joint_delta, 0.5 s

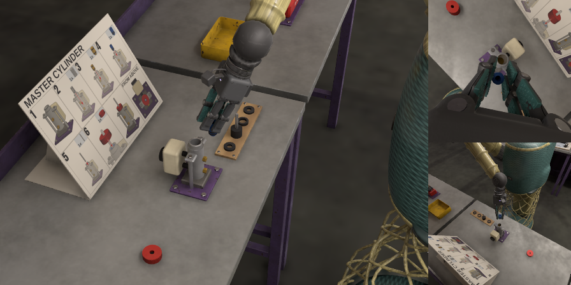R joints 135 7 61 115 102 42 62, 589 220 199, 32 26 -91, 64 -77 0, 21. Torso joints 609. Base. Camera 45 1307 1227, 33 -67 -67, -90 -44 0

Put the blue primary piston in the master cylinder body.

R468477494446502502473479 B500500500
